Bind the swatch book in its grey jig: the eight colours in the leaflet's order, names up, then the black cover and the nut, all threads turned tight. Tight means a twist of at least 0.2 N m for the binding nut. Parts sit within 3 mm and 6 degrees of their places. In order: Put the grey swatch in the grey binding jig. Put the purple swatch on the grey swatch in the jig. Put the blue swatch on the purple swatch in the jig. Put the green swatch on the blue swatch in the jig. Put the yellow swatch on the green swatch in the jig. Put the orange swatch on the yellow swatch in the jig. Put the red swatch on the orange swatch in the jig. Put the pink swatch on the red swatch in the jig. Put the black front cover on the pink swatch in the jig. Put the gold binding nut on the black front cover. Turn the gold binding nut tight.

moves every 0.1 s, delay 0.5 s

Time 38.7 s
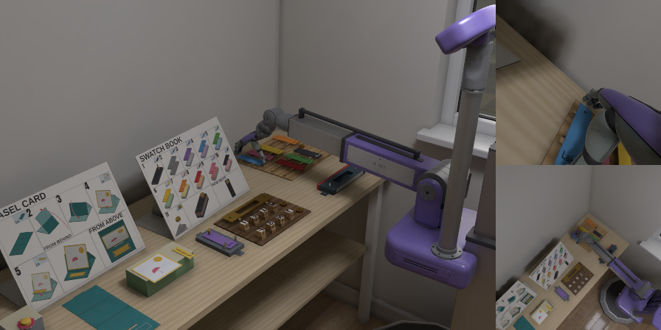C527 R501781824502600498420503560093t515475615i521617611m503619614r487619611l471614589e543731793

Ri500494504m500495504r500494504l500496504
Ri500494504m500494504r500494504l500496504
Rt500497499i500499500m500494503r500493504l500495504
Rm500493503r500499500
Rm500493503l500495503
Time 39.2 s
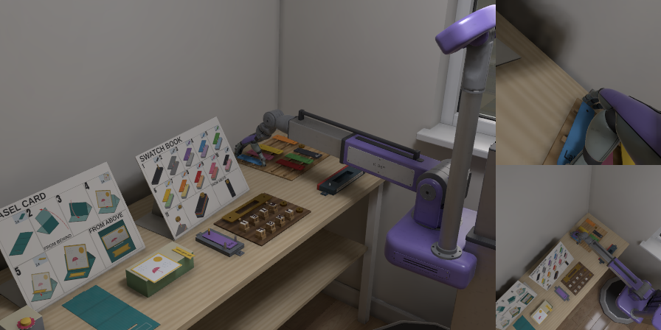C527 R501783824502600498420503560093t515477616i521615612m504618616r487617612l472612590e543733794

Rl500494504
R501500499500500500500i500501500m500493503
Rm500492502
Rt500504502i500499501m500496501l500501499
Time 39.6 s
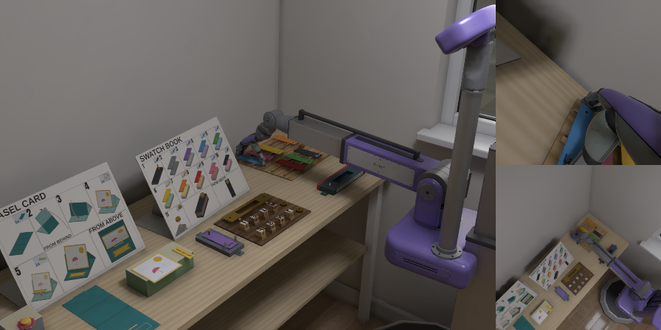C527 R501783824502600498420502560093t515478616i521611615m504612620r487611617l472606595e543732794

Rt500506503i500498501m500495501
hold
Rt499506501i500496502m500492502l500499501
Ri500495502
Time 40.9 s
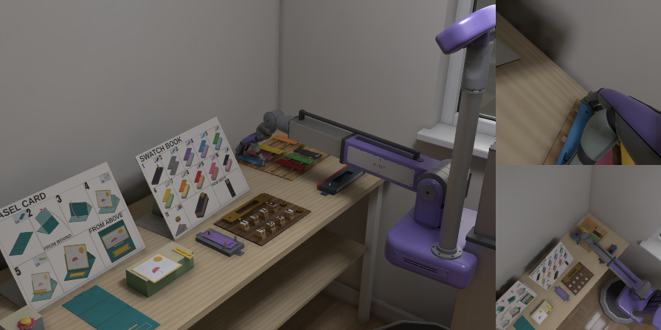C527 R501782823501600499420502560093t516481618i521611615m503611621r487612615l472600599e543732793

R521487448
R521491445499500499500t499504501
R520494444
R518495443499501499500
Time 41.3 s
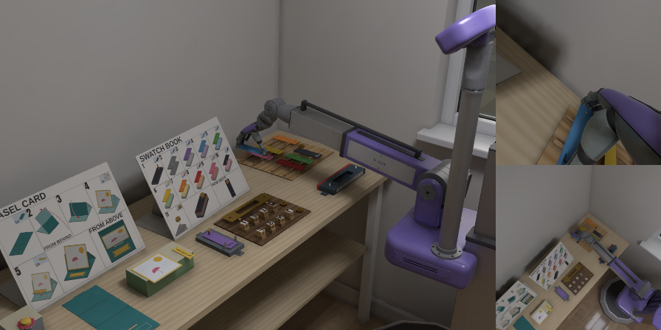C527 R502768820502600499420502560093t515480618i521610615m504611622r487612615l472600599e544722792

R517495442
R515495442499500499500
R513495442498500499500
R510496442
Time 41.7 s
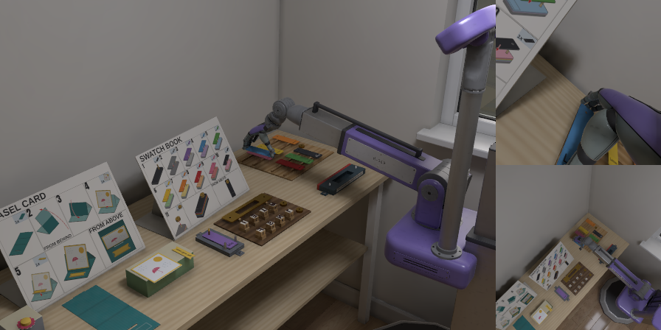C527 R510763799502600499421502561093t515480618i521610615m504611622r487612615l472600599e552716773

R507496441498500499500
R505497440499500498500
R502498440499500498500t500504501
R498499441
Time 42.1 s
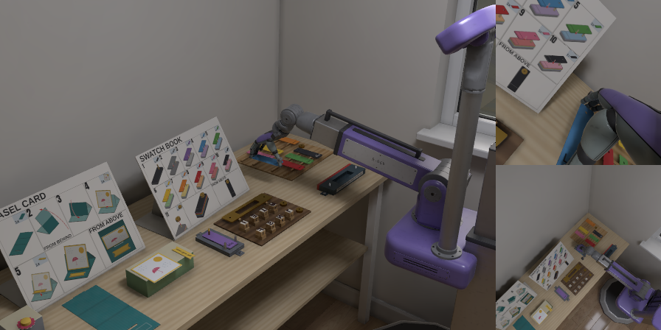C527 R515761779502600498421503561093t515480618i521610615m504610622r487612615l472600600e559715752

R494499441498501499500
R491499441
R487500442498500499500
R483501443
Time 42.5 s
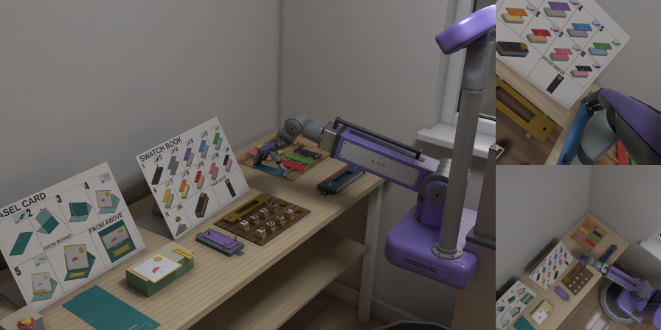C527 R518759755504600497421505562093t515480618i521610615m504610622r487612615l472600600e563714732

R478502445498500499500
R474503448
R470503450
R468504453499500500500
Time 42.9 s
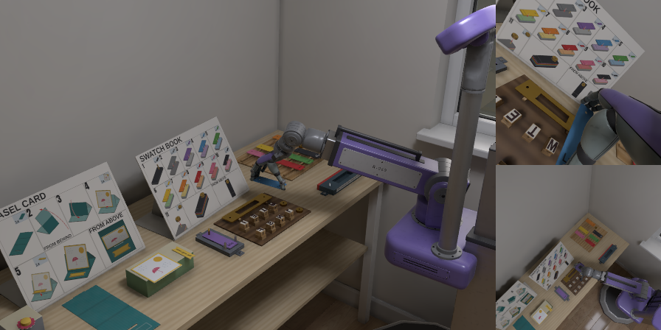C527 R516759731505600496422507563093t516480618i521610615m504610622r487612615l472600600e561713713

R464505455
R461506457499500500500t498504501i500496502
R458506460
R458507464499500500500
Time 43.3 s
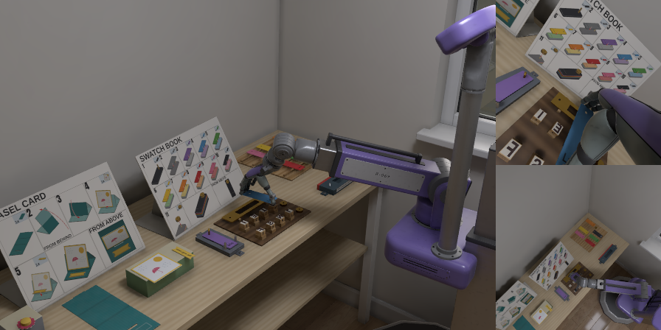C527 R505760706507600495423508563093t516480618i521610615m504610622r487612615l472600600e552713695

R462509470
R470511477
R483513487
R495511496
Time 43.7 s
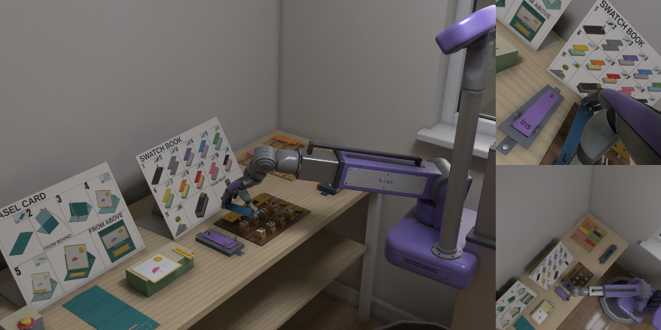C527 R490763688508600494423509563093t516480618i521610616m504610622r487612615l472600600e537715680

R501506501
hold
hold
hold
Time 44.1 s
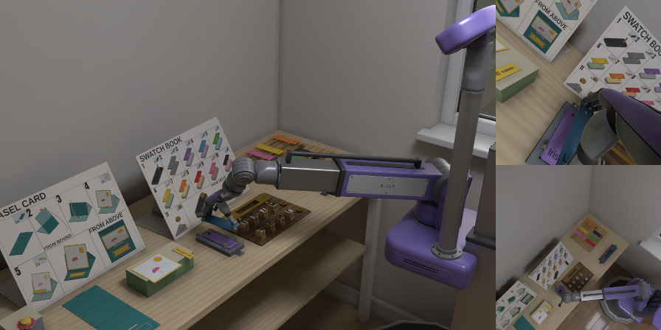C527 R475767676508599494423510563093t516480618i521610616m504610622r487612615l472600600e521717669

hold
hold
R501499501
hold
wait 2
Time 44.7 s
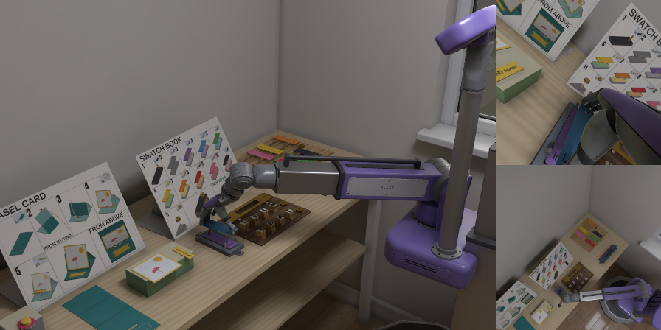C527 R474770676508600494423510563093t516480618i521610616m504610622r487612615l472600600e519720669

R500503502497500504500
R499506504496500507500
R500508504497500506500
R500507502
R501506500
R501505500
R501505500
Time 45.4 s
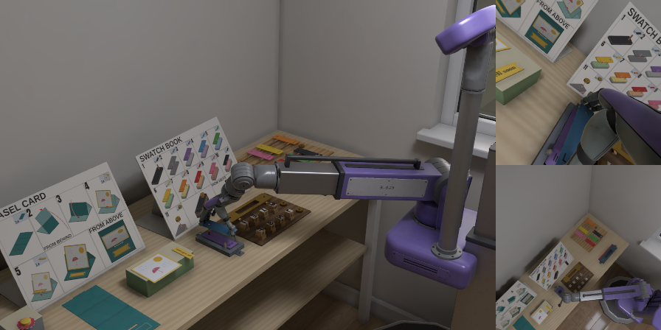C527 R474771676504600491423509563093t516480618i521610616m504610622r487612615l472600600e520721669

R501505501
R501503501
R501502501t497505501i501496501
hold
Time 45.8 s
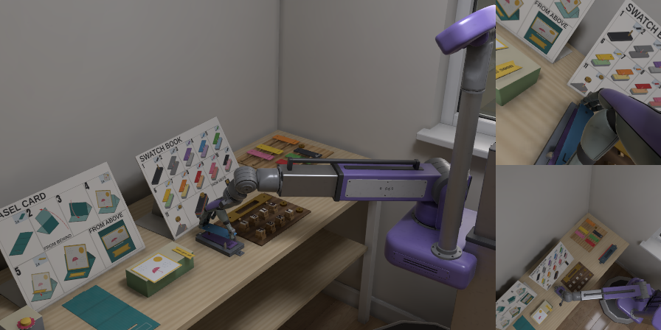C527 R474774677501599490422507562093t516480618i521610616m504610622r487612615l472600600e522724671

R501500500
hold
hold
Ri499499501
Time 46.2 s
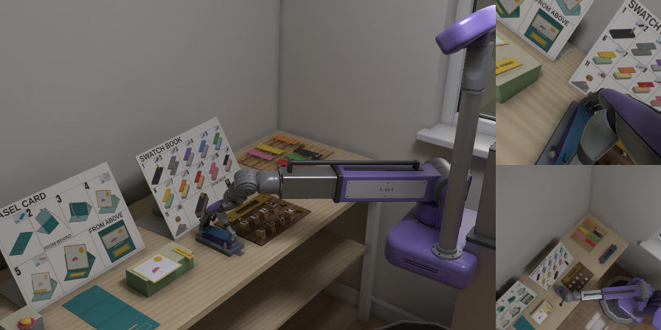C527 R474776677501600490422507562093t516480618i521609616m504610622r487612615l472600600e523726671

hold
hold
R502503500500500504500
R504506499500500507500
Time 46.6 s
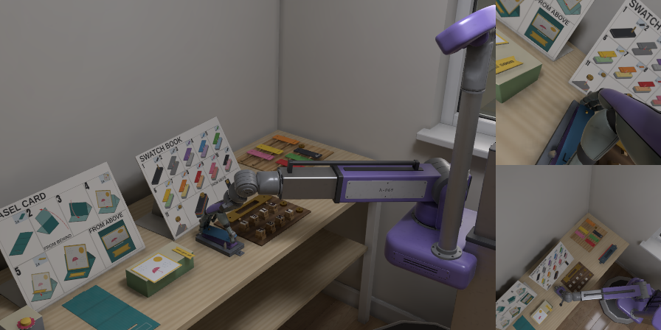C527 R474777677501600490422507562093t516480618i522607616m504611622r487613615l472600600e523727671

R505508497501499509500
R505507497501499509500t499503501i500500499m500493502r501499501
R504505498501499506500t500501500i500499500m500497501r500499500
Rt500499500i500500501m500499500r500499500
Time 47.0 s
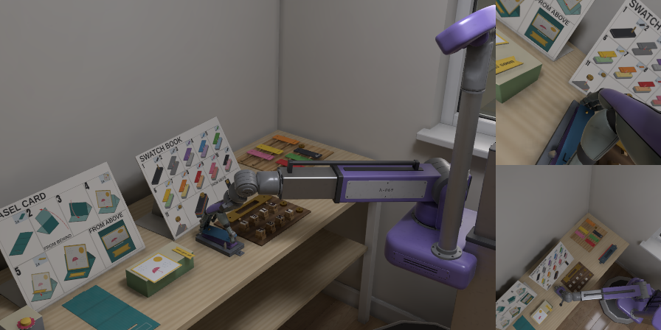C527 R474777677500600490422506562093t515480618i522608617m504611622r487613615l472600600e523727671

Rt500498499i500501500m500499500r500499500l500501500
Rt499498499i500501499r499500500
Rt500498498i500502498m500499500r500501500l500502499
Rt500497498i500503497m500501499r500502498l500503498
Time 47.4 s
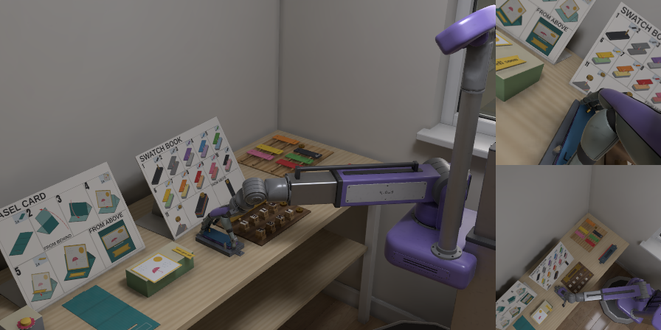C527 R475780676488599492421496562093t515481618i522608616m504613621r488614615l472600600e529732670

Rt500494497i500509493m501505495r500507495l501505497
Ri500508493m501506492r500507494l501508494
Rt500497499i500504496r500505496l499511491
Rt499500500m500501498r501500500
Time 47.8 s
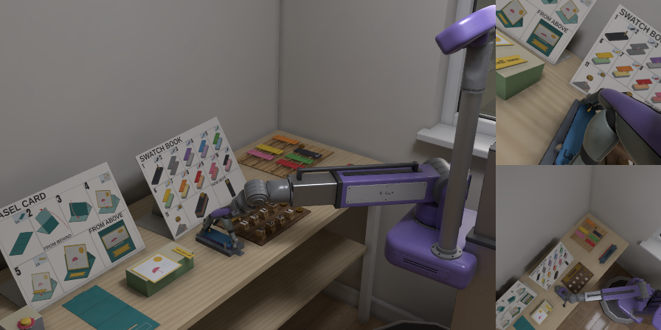C527 R475780676488599492421495561093t515479617i522610617m504615620r487615614l472600599e530733670

Rt500501500i500499501m500498501r501498502
Rr500497502
hold
hold
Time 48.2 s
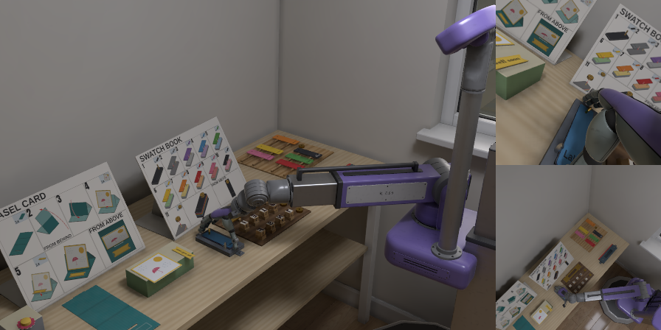C527 R475780675488599492421495561093t515475615i522617611m504620616r487622609l472606596e530733670

hold
R501490500
R501480502
R505468509
R510463520
R518470533
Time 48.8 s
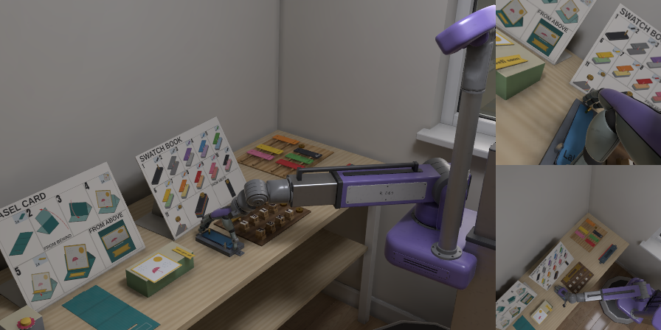C527 R475780675488599492421495561093t515477615i522617610m504619614r487620610l471614589e530733670

R523483543
R526491550500500499500
R526493551501500499500
R526494550501500499500
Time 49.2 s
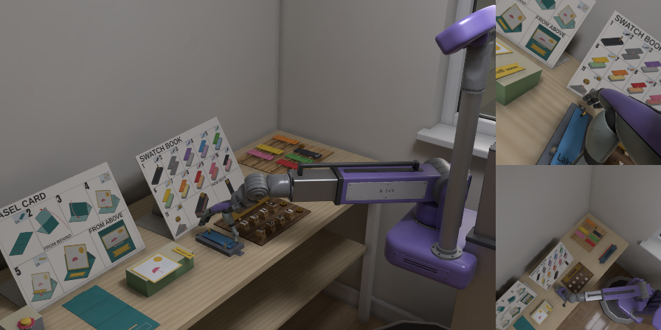C527 R476773677488599492421495561093t514476615i522617610m504619614r487620610l471614589e531727671

R525495550501500498500
R525495551
R525495551501500498500
R526495550
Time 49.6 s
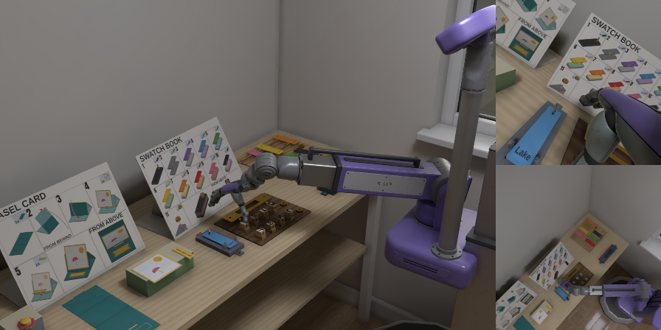C527 R484765693488599491421496561093t514476615i522617610m504619614r487620610l471614589e539720685

R526496550502500498500
R526497551
R525497551502500498500
R525497551
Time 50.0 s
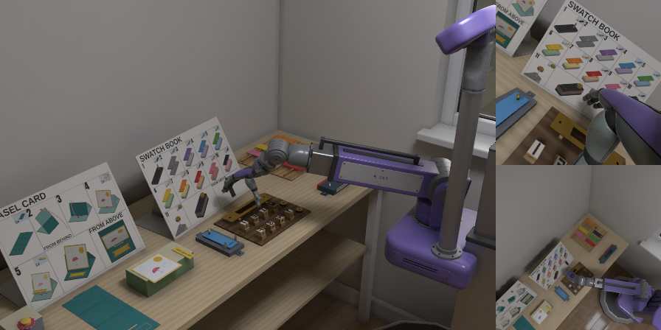C527 R495763713490599492421497561093t514476615i522617610m504619614r487620610l471614589e549718701

R525497551501501498500
R525498551501501498500
R525499551502500498500
R526500551502500498500
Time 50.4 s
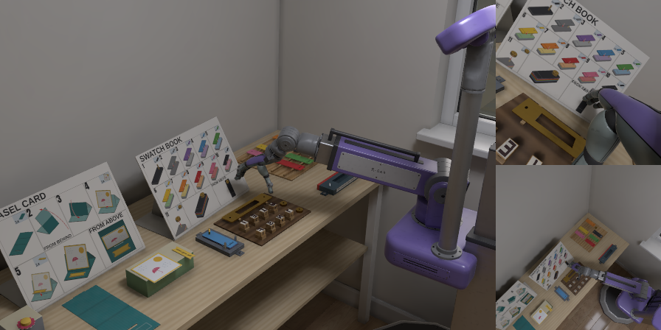C527 R504761731492599493420498561093t514476615i522617610m504619614r487620610l471614589e557717717

R525501551502500498500
R525501551501500498500
R525502551501500498500
R525502551501500498500
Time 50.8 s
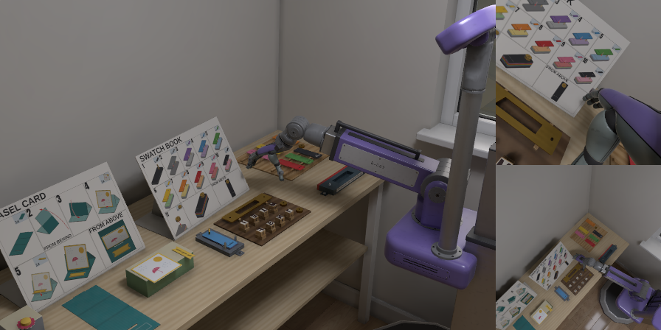C527 R515761754494600494421499561093t514476615i522617610m504619614r487620610l471614589e565716733

R524503551502500498500
R524503551
R524504551501501499500
R524505551501501498500
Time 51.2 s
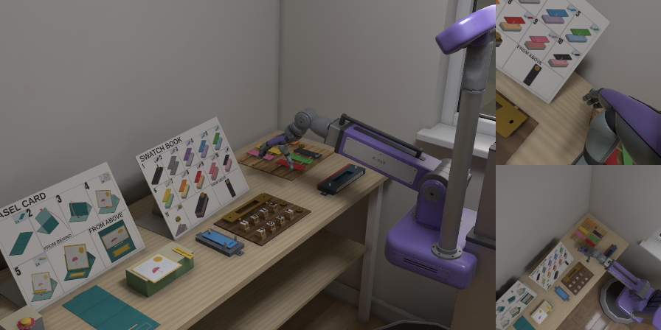C527 R526761775497600496420500560093t514476615i522617610m504619614r487620610l471614589e572716749

R524507551
R523509550
R522513546502500499500
R516522534
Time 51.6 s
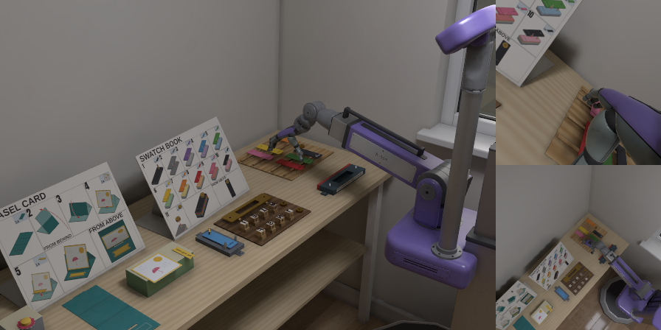C527 R536763796499600497420501560093t514476615i522617610m504619614r487620610l471614589e578717766

R510527519
R504524507
R502516502
hold
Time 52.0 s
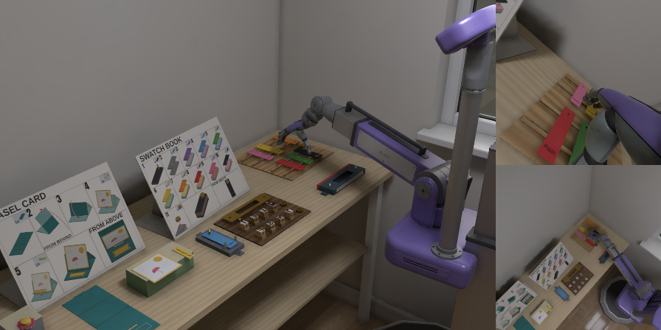C527 R546766817501600497420502560093t514476615i522617610m504619614r487620610l471614589e584719784

hold
hold
hold
R500500499
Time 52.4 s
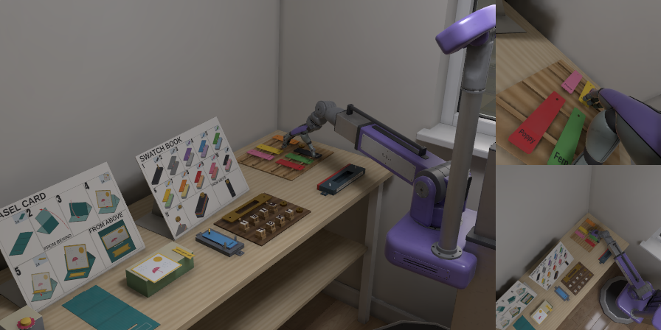C527 R550774826502600498420502560093t514476615i522617610m504619614r487620610l471614589e587726792

hold
hold
hold
R500504499
R500509498
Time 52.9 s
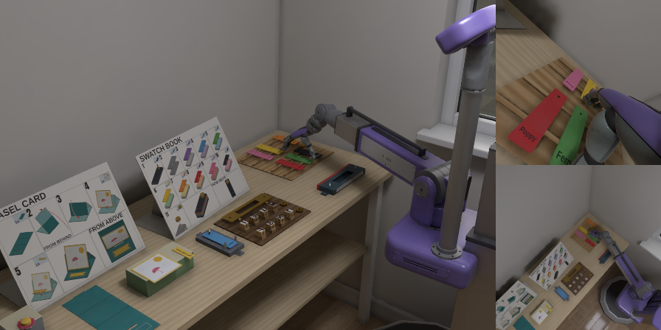C527 R550777827502600499420502560093t514476615i522617610m504619614r487620610l471614589e587728792

R500512498
R500512499
R500508500
hold
hold
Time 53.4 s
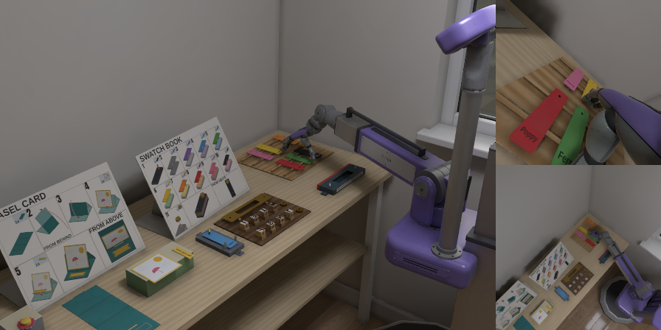C527 R550779826502600499420502560093t514476615i522617610m504619614r487620610l471614589e587729792

Rt501502500i500498501m500498501r500500501l501498502
Rt501505502i500495503m500495503r500496503l501495504
Rt502505502m500495503r500495503l501495504
Rt502504502i500497503m500496503r500494504l500495504
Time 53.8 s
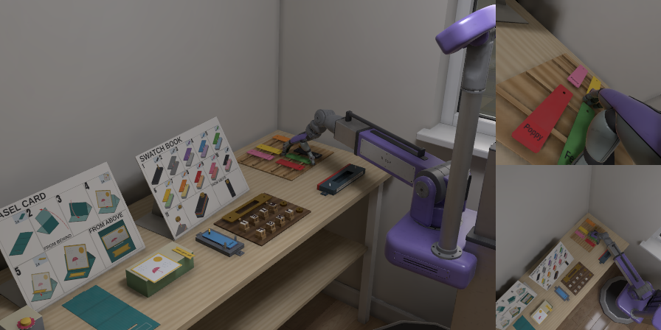C527 R550783826502600499420502560093t514476615i522617610m504619614r487620610l471614589e587733792

Ri500497503m500496503r500496503l500495504
Rt500498499i500502499m500496503r500496503l500495504
Rt500500499i500497501m499500500r500494503
Rt500505502i500495502m500500499r500495503
Rm500500499r500498501
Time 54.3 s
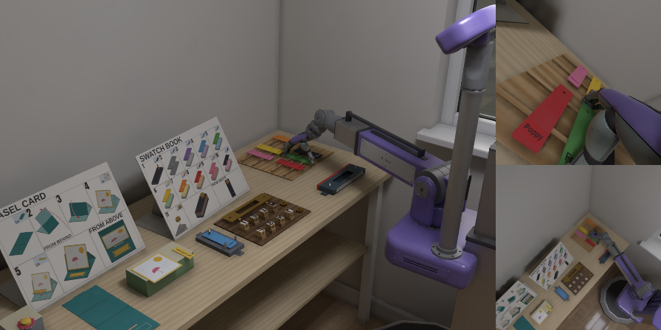C527 R550783826502600499420502560093t515480617i522613613m504614617r487616613l472609593e587733792

Ri500496502m500499500r500497501
Rr500495502
Rt498504501r501496502
hold
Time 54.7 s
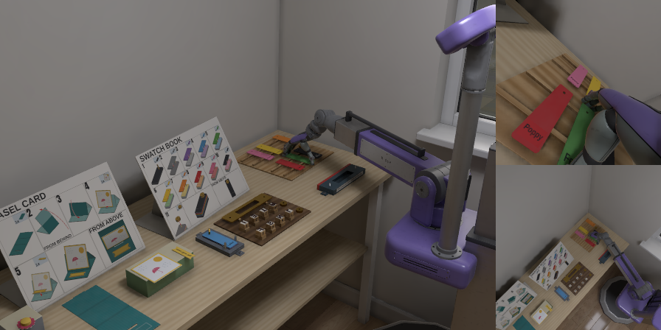C527 R550783826502600499420502560093t516479616i522612614m504613619r487611616l472604597e587733792

Rr501495502
R500495500m500498501r500494503
R500486500
R500471498
R498456493
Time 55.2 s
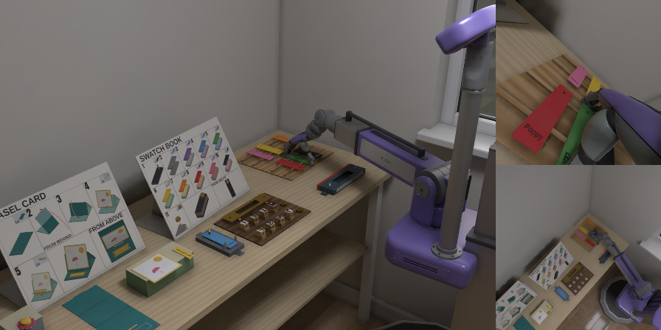C527 R550783826502600499420502560093t516481618i522612615m504613618r487612617l472604597e587733792

R492455481
R484467464499500500500
R478481452
R476489447t500505501i500496501m500497501r500497501l500498502
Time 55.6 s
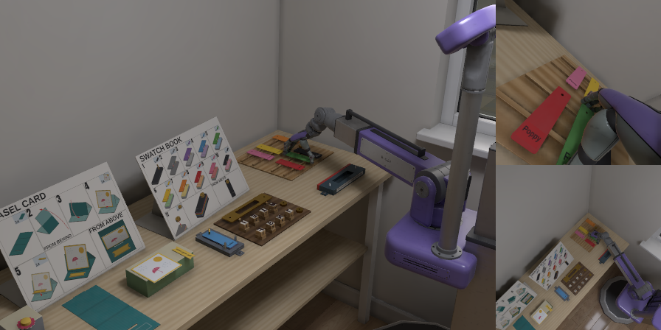C527 R550779826502600499420502561093t516481618i522611615m504612619r487611617l472604597e587731792

R476492446i500497501m500498501
R476493445499500499500t501501501i500499501m500499501r500497500l500497502
R475494446t500502502i500500501m500497502r500496500l500497502
R474495447499501499500t500502502i500499501m500497502r500496500l500497502
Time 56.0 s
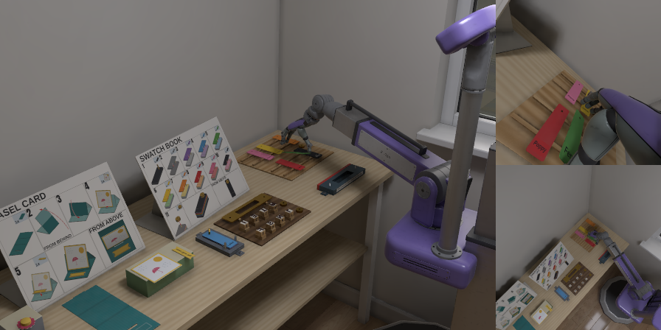C527 R545764816502600499420502561093t515484618i521608616m504611619r487607619l472604597e584718785

R475496447t500503502i500496502m500496502r500496500l500497502
R475496446t500504502m500496502r500496500l500496502
R481497458498500500500t500504501i500497501m500496501l500496502
R491499479t500504500i500498501m500496500r500497499l500497502
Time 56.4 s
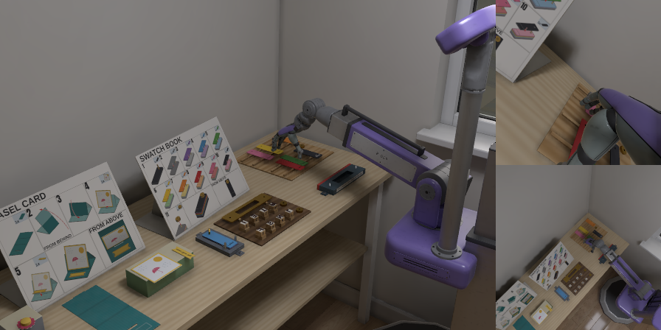C527 R535761794503600498421503561093t515487619i521606617m504609620r487603620l472601599e577715766

Rt500503500m500495500r500497500l500497501
Rt500504500m500495500r500496500l500496502
R501499500500500500500t500505500i500498500m500495500r500495500l500498501
Ri500496501m500495500
